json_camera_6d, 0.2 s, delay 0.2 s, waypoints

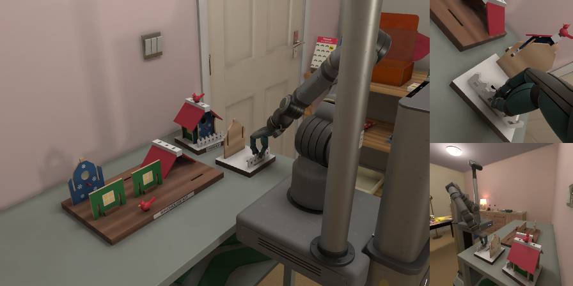R 151 41 1339, 3 91 42, -80 -23 55, 0, tips 13 36 104, 17 48 105, 2 46 104. Base. Camera 688, -3 -89 -45
{"arm": {"position": [0.151, 0.041, 1.339], "rotation": [-0.598, 0.354, -0.720, -0.801, -0.227, 0.554], "gripper": 0.000, "thumb": [0.013, 0.036, 0.104], "index": [0.017, 0.048, 0.105], "middle": [0.002, 0.046, 0.104]}, "base": [0.000, 0.000, 0.000]}

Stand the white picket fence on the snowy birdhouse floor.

{"arm": {"position": [0.152, 0.049, 1.343], "rotation": [-0.594, 0.359, -0.720, -0.803, -0.219, 0.554], "gripper": 0.000, "thumb": [0.019, 0.071, 0.079], "index": [0.016, 0.022, 0.090], "middle": [0.004, 0.035, 0.098]}, "base": [0.000, 0.000, 0.000]}
